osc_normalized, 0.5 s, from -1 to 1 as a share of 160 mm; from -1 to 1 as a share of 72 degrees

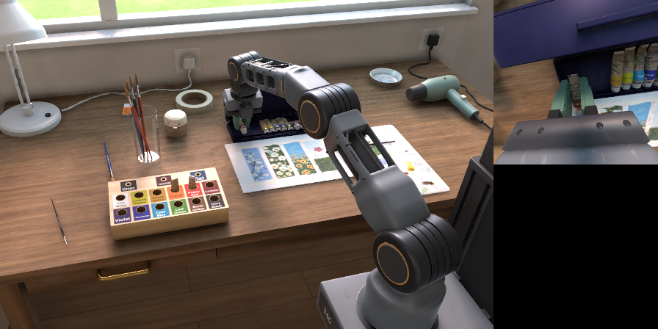R 208 -638 44, -1 -21 -98, -100 2 1, 17. Base. Camera 525 496 794, -23 -76 -61, -96 27 3

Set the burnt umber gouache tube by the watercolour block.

[0.046, 0.741, 0.074, 0.000, 0.000, 0.000, 0.86, 0.000, 0.000, 0.000]
